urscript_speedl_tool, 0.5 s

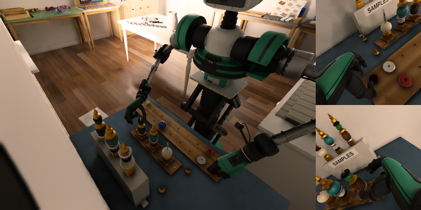R -103 620 596, 34 34 -88, -93 1 -36, 57, tips 15 11 125, 24 83 125, 6 82 125, -10 40 66, -21 39 60. L 251 651 345, -15 96 23, 90 4 44, 26, tips 16 -19 106, 16 -76 107, 6 -43 74, -10 -40 66, -22 -39 60. Base. Camera 702, 0 66 76, 100 -1 0

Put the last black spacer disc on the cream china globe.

speedl(in_tool([0.000, 0.000, 0.000, 0.00, 0.00, 0.00]), a=5) # right
rq_move(104) # right
set_thumb([0.000, 0.000, 0.000]) # right
set_index([0.000, 0.000, 0.000]) # right
set_middle([0.000, 0.000, 0.000]) # right
set_ring([0.000, 0.000, 0.000]) # right
set_little([0.000, 0.000, 0.000]) # right
speedl(in_tool([-0.019, 0.004, 0.079, 0.00, 0.00, 0.00]), a=5) # left
rq_move(197) # left
set_thumb([0.001, -0.009, -0.001]) # left
set_index([0.001, 0.009, -0.001]) # left
set_middle([0.000, 0.000, -0.002]) # left
set_ring([0.000, 0.000, -0.002]) # left
set_little([0.001, -0.001, -0.002]) # left
set_base([0.000, 0.000, 0.000])
